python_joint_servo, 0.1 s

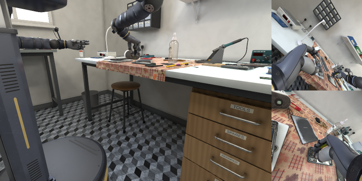R joints 58 34 -88 102 15 -89 103, 556 -158 817, 14 -6 -99, 87 -46 15, 2, tips 15 38 124, 24 57 126, 6 52 124, -10 42 56, -22 42 51. L joints -17 27 7 103 120 -36 -3, 470 230 905, 29 -96 0, -96 -29 0, 35, tips 15 -22 124, 24 -72 125, 6 -72 125, -10 -40 66, -22 -39 59. Torso joints 703. Base. Camera -283 -670 856, 82 49 -29, 52 -86 0
right.servo_j([1.010, 0.593, -1.527, 1.787, 0.268, -1.549, 1.793])
right.gripper.move(0.002)
right.move_thumb(0.015, 0.038, 0.124)
right.move_index(0.024, 0.057, 0.126)
right.move_middle(0.006, 0.052, 0.124)
right.move_ring(-0.010, 0.042, 0.056)
right.move_little(-0.022, 0.042, 0.051)
left.servo_j([-0.289, 0.465, 0.121, 1.803, 2.091, -0.632, -0.051])
left.gripper.move(0.035)
left.move_thumb(0.015, -0.022, 0.124)
left.move_index(0.024, -0.072, 0.125)
left.move_middle(0.006, -0.072, 0.125)
left.move_ring(-0.010, -0.040, 0.066)
left.move_little(-0.022, -0.039, 0.059)
torso.move(0.703)
base.move(0.000, 0.000, 0.000)

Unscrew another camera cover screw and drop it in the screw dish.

right.servo_j([1.014, 0.665, -1.555, 1.819, 0.255, -1.380, 1.680])
right.gripper.move(0.000)
right.move_thumb(0.016, 0.048, 0.120)
right.move_index(0.022, 0.047, 0.122)
right.move_middle(0.006, 0.051, 0.124)
right.move_ring(-0.011, 0.042, 0.056)
left.servo_j([-0.286, 0.466, 0.118, 1.801, 2.089, -0.629, -0.049])
left.move_thumb(0.016, -0.022, 0.124)
left.move_index(0.024, -0.071, 0.125)
left.move_little(-0.021, -0.039, 0.059)
base.move(0.000, 0.000, 0.001)
